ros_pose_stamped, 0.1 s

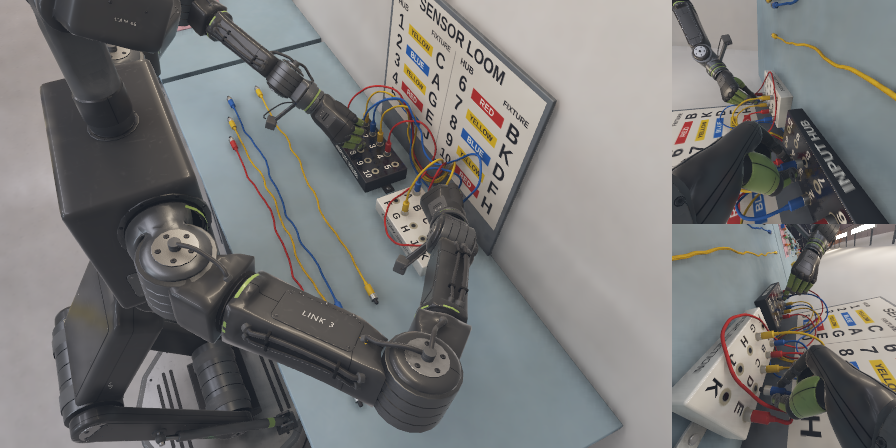R 553 -128 84, 61 12 -78, 1 99 17, 2, tips 15 34 125, 16 57 127, 7 45 63, -10 43 56, -22 42 51. L 493 161 71, 74 3 -67, -1 100 3, 2, tips 19 -35 124, 16 -58 126, 7 -45 63, -10 -43 56, -22 -42 51. Base. Camera 76 -614 896, 26 55 -79, 91 -42 0
right_pose: {position: {x: 0.5531, y: -0.1281, z: 0.0838}, orientation: {x: 0.032, y: 0.943, z: 0.077, w: 0.321}}
right_gripper: {position: 0.0022}
right_thumb: {thumb_x: 0.0152, thumb_y: 0.0337, thumb_z: 0.1254}
right_index: {index_x: 0.0157, index_y: 0.0572, index_z: 0.1265}
right_middle: {middle_x: 0.0069, middle_y: 0.0446, middle_z: 0.0630}
right_ring: {ring_x: -0.0098, ring_y: 0.0430, ring_z: 0.0562}
right_little: {little_x: -0.0218, little_y: 0.0419, little_z: 0.0508}
left_pose: {position: {x: 0.4933, y: 0.1606, z: 0.0710}, orientation: {x: 0.000, y: 0.915, z: 0.015, w: 0.403}}
left_gripper: {position: 0.0019}
left_thumb: {thumb_x: 0.0192, thumb_y: -0.0349, thumb_z: 0.1245}
left_index: {index_x: 0.0165, index_y: -0.0581, index_z: 0.1255}
left_middle: {middle_x: 0.0067, middle_y: -0.0455, middle_z: 0.0629}
left_ring: {ring_x: -0.0098, ring_y: -0.0431, ring_z: 0.0564}
left_little: {little_x: -0.0221, little_y: -0.0417, little_z: 0.0512}
base: {forward: 0.0000, left: 0.0000, turn_left: 0.000}

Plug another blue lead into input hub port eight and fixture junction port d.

right_pose: {position: {x: 0.5552, y: -0.1254, z: 0.0805}, orientation: {x: 0.033, y: 0.946, z: 0.077, w: 0.314}}
right_gripper: {position: 0.0000}
right_thumb: {thumb_x: 0.0162, thumb_y: 0.0497, thumb_z: 0.1204}
right_index: {index_x: 0.0187, index_y: 0.0413, index_z: 0.1211}
right_middle: {middle_x: 0.0068, middle_y: 0.0446, middle_z: 0.0635}
right_ring: {ring_x: -0.0100, ring_y: 0.0432, ring_z: 0.0559}
right_little: {little_x: -0.0211, little_y: 0.0419, little_z: 0.0514}
left_pose: {position: {x: 0.4932, y: 0.1613, z: 0.0686}, orientation: {x: 0.000, y: 0.916, z: 0.016, w: 0.402}}
left_gripper: {position: 0.0000}
left_thumb: {thumb_x: 0.0198, thumb_y: -0.0492, thumb_z: 0.1196}
left_index: {index_x: 0.0182, index_y: -0.0439, index_z: 0.1203}
left_middle: {middle_x: 0.0067, middle_y: -0.0454, middle_z: 0.0627}
left_ring: {ring_x: -0.0099, ring_y: -0.0428, ring_z: 0.0563}
left_little: {little_x: -0.0217, little_y: -0.0417, little_z: 0.0511}
